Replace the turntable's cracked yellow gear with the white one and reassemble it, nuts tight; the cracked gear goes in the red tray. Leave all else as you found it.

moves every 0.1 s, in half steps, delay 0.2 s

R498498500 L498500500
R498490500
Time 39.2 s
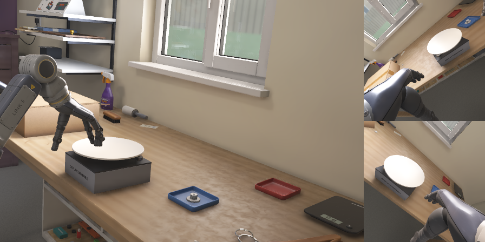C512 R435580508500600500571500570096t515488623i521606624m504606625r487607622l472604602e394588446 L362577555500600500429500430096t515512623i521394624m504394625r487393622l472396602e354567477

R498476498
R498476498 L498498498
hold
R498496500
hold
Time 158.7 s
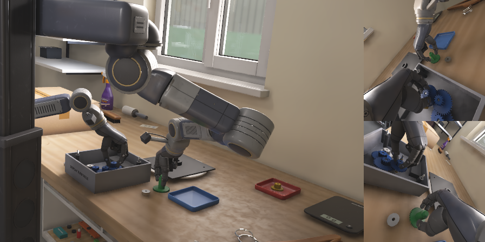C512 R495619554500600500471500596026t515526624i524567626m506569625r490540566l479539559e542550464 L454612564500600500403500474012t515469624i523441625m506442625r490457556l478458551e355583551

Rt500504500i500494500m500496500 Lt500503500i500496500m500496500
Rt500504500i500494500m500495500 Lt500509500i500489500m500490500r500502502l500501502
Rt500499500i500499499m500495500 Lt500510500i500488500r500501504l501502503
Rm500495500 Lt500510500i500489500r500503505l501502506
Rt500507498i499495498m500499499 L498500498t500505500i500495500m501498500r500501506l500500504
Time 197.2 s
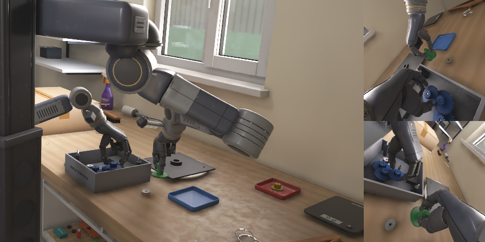C512 R492606556503600499470502595014t515532625i523560625m506563626r490540560l479540554e543551467 L454609564501600501403501474036t515479624i524427625m506428625r490460566l479461560e361591539

R409468530502502502500t502517494i499491497m500491496e486516608 L429478521500488502500
R403482530t501513496i499494498m500493497r499501499l500501499 L411486527500484502500
R401494530l500501499 L405490528500484500500
R403506530502500502500r500501499 L403492530500484500500e485512433
R407514530r500502499 L403494530498484502500
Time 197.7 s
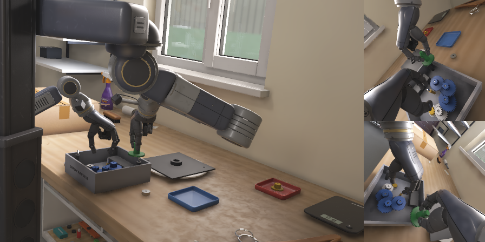C512 R470594564502600499471501596014t515532624i524560626m506562625r490541557l479541551e540554494 L441602569500600501406500465036t515479624i524427625m506428626r490460566l479461560e357592532

R429524523e453518564 L403496530498482502500
R455530514e471514533 L403498530500482500500
R478524505502500502500t502514496i499493498e486512509 L405498528500484502500
R494512500e496508498 L407498526500484502500
L421498523500486502500
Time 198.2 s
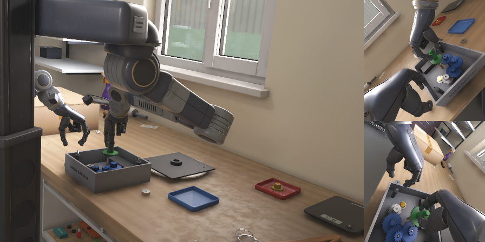C512 R448599571501600500471501596014t515532624i524560626m506562625r490543556l478541551e528560514 L414600578501600500413501450036t515479624i524427625m506428626r490460566l479461560e357595515

R500500498t501513496 L441500518500490502500
L466500511500494502500
hold
hold
hold
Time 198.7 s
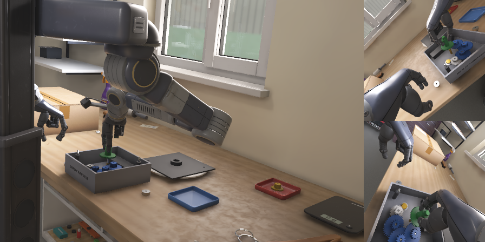C512 R447601571500600500471500596014t515532624i524560626m506562625r490543556l478541551e527561514 L395600583500600500419500441036t515479624i524427625m506428626r490460566l479461560e354595513

hold
hold
hold
R502500496
hold
R500498498
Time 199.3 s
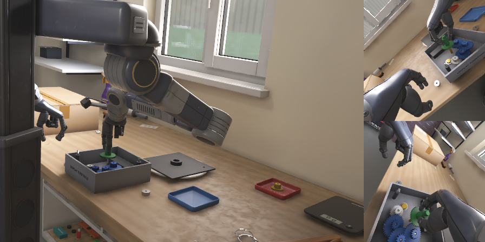C512 R447601571500600500471500596014t515532624i524560626m506562625r490543556l478541551e527561514 L395600584499600500419499441036t515479624i524427625m506428626r490460566l479461560e354595513

hold
hold
R502500498
R504500494
R504500492
hold
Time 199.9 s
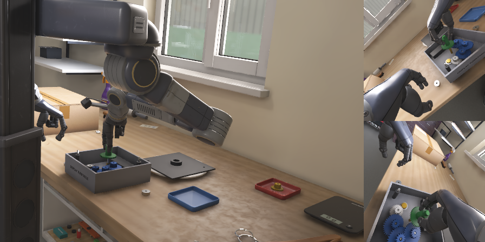C512 R448601571500600500471500596014t515532624i524560626m506562625r490543556l478541551e527561514 L395600584499600500419499441036t515479624i524427625m506428626r490460566l479461560e354595513

R500502498
R500506500
R500508500
R500508498
R500510496t501514496
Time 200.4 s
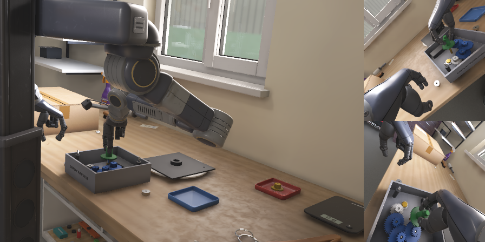C512 R448602571500600500471500596014t515532624i524560626m506562625r490543556l478541551e528561513 L395600584499600500419499441036t515479624i524427625m506428626r490460566l479461560e354595513

R500514496t502516495i498492497m500492497
R500498498t502517495
hold
hold
hold
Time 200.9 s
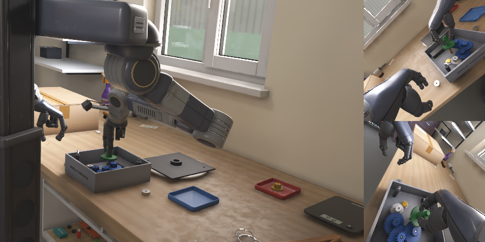C512 R448602571500600501471499596013t515532624i524559625m506562625r490543556l478541551e528562512 L395600583499600500419499441036t515479624i524427625m506428626r490460566l479461560e354595513

hold
hold
R498496498t502515495i499493498
R498492498t502513496i499494498m500493497
R498492496
R498496496t501513496
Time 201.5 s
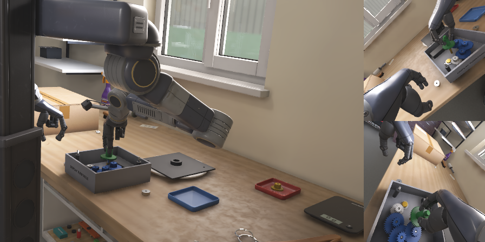C512 R448602570500600500471500596014t515532625i524560625m506562625r490543556l478541551e527562512 L395600584499600500419499441036t515479624i524427625m506428626r490460566l479461560e354595513

R498498496
hold
hold
hold
R500502500
R500504500
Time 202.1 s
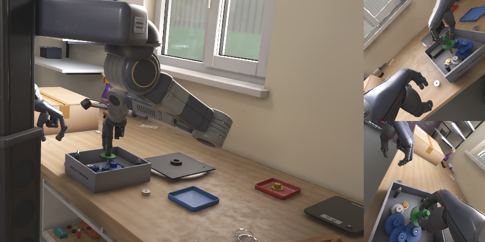C512 R448601570500600500471500596014t515532625i524559625m507562625r490543556l478541551e527562513 L395600584499600500419499441036t515479624i524427625m506428626r490460566l479461560e354595513

R500506500
R502508498
R500508498
R500506498
R500506498
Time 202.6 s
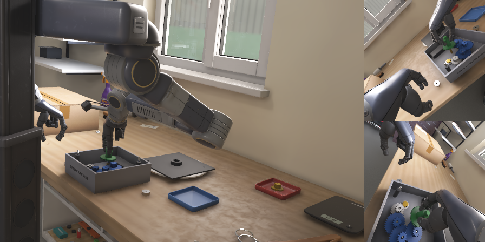C512 R448603570500600500471500596014t515532625i524559625m507562625r490543556l478541551e527562512 L395600584499600500419499441036t515479624i524427625m506428626r490460566l479461560e354595513

R500506498
R500506498
R500506498
R500508498
R500508498
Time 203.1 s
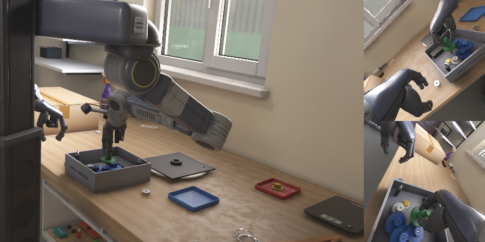C512 R448605570500600500471500596014t515532625i524559625m507562625r490543556l478541551e527563511 L395600584499600500419499441036t515479624i524427625m506428626r490460566l479461560e354595513

hold
R500502498
hold
hold
hold
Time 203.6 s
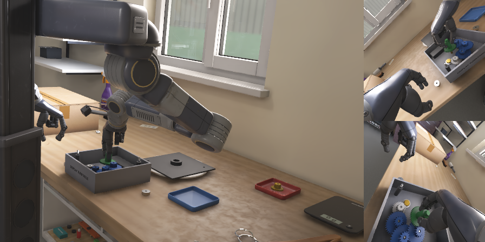C512 R448607570500600500471500596014t515532625i524560625m507562625r490543556l478541551e527564511 L395600584499600500419499441036t515479624i524427625m506428626r490460566l479461560e354595513

Rt500507498i499497499m500497499
Rt500499500i500499500m500499500
Rt500498500i500501500m500501500
Rt500497500i500503500m500503500
Rt500497500i500504500m500504500
Rt500493500i500509500m500508500r500499502l500499501
Rm500505500r500500504l501498505
Rt500496500i499505500r500499504l500499504
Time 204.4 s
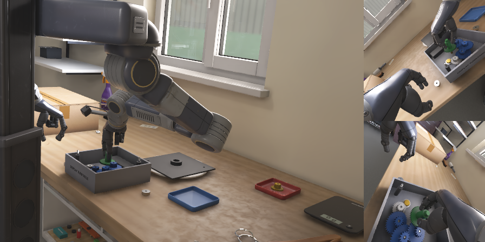C512 R448607570500600500471500596021t515529625i524563626m507566625r490543556l478541551e527564511 L395600584499600500419499441036t515479624i524427625m506428626r490460566l479461560e354595513

Rr500497504l500499503
Rr500497504l500499504
R500486498t500493500i500507500m500507500r500499504l501499504
R500466498t500486500i500514500m500514500r500501503
R514462507r500500502e512474510
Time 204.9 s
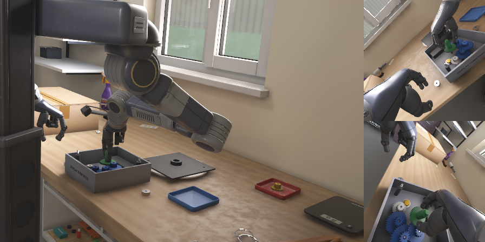C512 R448607570500600500471500596032t515523625i524570626m507571625r490540562l478539556e527564511 L395600584499600500419499441036t515479624i524427625m506428626r490460566l479461560e354595513

R541472524500502500500r500500502l500500501
R565488537500504500500
R578504543500504500500
R584512547500504500500
R584516547500504500500
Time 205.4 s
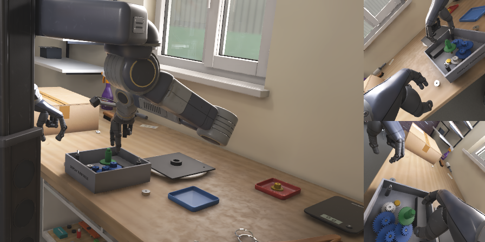C512 R456600575500600500472500596060t515509625i524584626m507584625r490540566l479539559e531559510 L395600584499600500419499441036t515479624i524427625m506428626r490460566l479461560e354595513

R584516547500504500500e519482481
R584518547500504500500e515482487
R584518545500504500500e508488492
R582518545500506500500e506492496
R582520547e502492504
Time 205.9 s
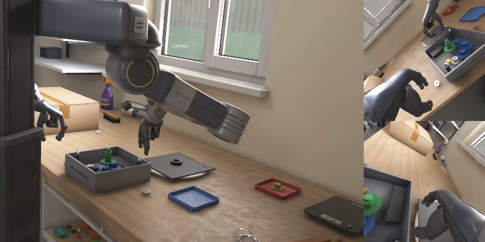C512 R479604589500600500476500597060t515509625i524584626m507585625r490540566l478539560e537555503 L395600583499600500419499441036t515479624i524427625m506428626r490460566l479461560e354595513

R582520547502504498500e500494510
R574518541502504498500e498496512
R559514532500504500500e496498512
R537510521e496500510
R514508509
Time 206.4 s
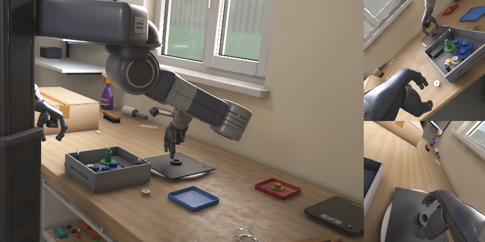C512 R502610602500600499480501598060t515509625i524584626m507585625r490540566l478539560e537553504 L395600584499600500419499441036t515479624i524427625m506428626r490460566l479461560e354595513

R502504500
hold
hold
hold
R498512496t500502500m500499500
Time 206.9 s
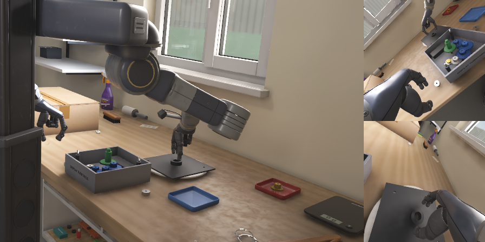C512 R507612605500600499481501598060t515509625i524584626m507585625r490540566l478539560e537553505 L395600583499600500419499441036t515479624i524427625m506428626r490460566l479461560e354595513

R496526496t500511499i500495500m500494499r500500498l501501499
R498528496t500502500i500499500m500498500r500499500l501500500
R498522498t501512499i500493499m500493499r500500498l500500499
R498514498t500497500i500500499m500501500r500500501l500500501
Ri500501500m500501500
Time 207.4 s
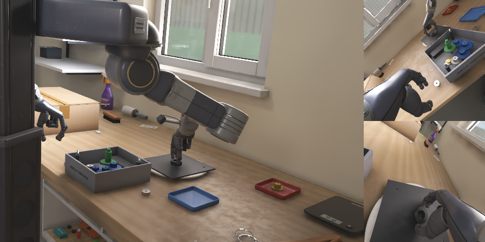C512 R507617604500600499481501598051t515515624i524581626m507581625r490540565l479539559e536555505 L395600584499600500419499441036t515479624i524427625m506428626r490460566l479461560e354595513

R500500498
Rt500504500i500496500m500496500
Rt500505500i500495500
Rt500505500i500495500m500495500
Rt500504500i500495500m500495500
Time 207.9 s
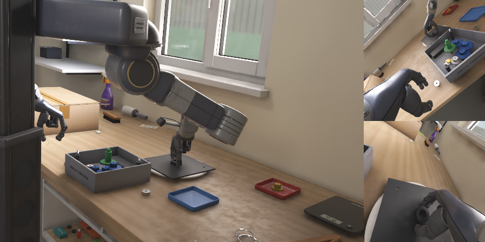C512 R507619604500600499481501598048t515515624i524579625m507579625r490540566l479539560e535556505 L395600583499600500419499441036t515479624i524427625m506428626r490460566l479461560e354595513

Rt500504500i500495500m500496500
Rt500504500i500495500m500499500
Rt500499500i500499500m500501500
Rt500509498i500496499m500495499r500500499l500500499
Rt501519495i499491498m499490497r500500497l500500497
Rt502523494i499489498m499489497l501500497
Rt502523494i499488497m500489497r500500497
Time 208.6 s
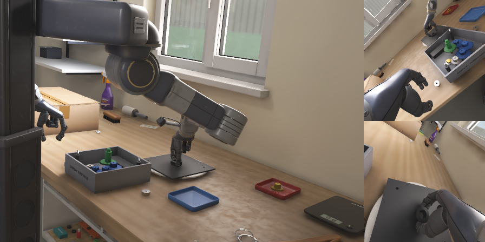C512 R507619604500600499481501598038t515520624i524573625m507574625r490540566l479539560e535556505 L395600583499600500419499441036t515479624i524427625m506428626r490460566l479461560e354595513

Rt502523494i498487497m500489497r500500497l501501497
Rm500489497
Rt502524493i498487497r500500497l500500498
Rt502525493r500500497l500500498
R498494498t502526493i499486497m500488497l500500498
R494474496r500501498l500501498
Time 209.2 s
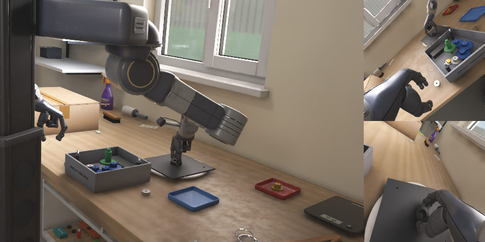C512 R507619604500600499481501598034t515522624i524572625m506572625r490540560l479540555e535556505 L395600583499600500419499441036t515479624i524427625m506428626r490460566l479461560e354595513

R486450491t503526492m500488496r500501498l500501498e512476498
R467436481e516470495
R445430468
R432436459500502500500r499501499l500501499
R428444457
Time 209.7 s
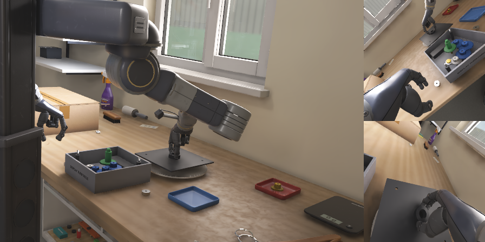C512 R503610602500600500481500598034t515523624i525572625m506572625r490541557l479541551e537552504 L395600584499600500419499441036t515479624i524427625m506428626r490460566l479461560e354595513

R424452455
R420456455500500500500i497485496r500502499e497490516
R418462453e495490522
R416466453e489496528
R414470451e485500533
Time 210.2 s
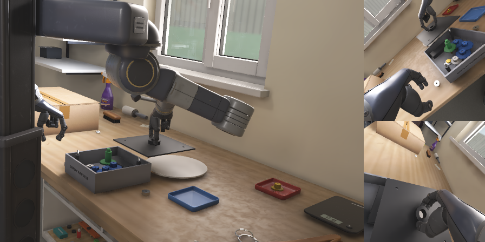C512 R483596591500600500482500598034t515523624i524572625m506572625r490542556l478542551e539549504 L395600583499600500419499441036t515479624i524427625m506428626r490460566l479461560e354595513

R414476451e478500541
R414484451500502500500e472504547
R416494451e466510549
R428516457e464520539
R443536468e469526525
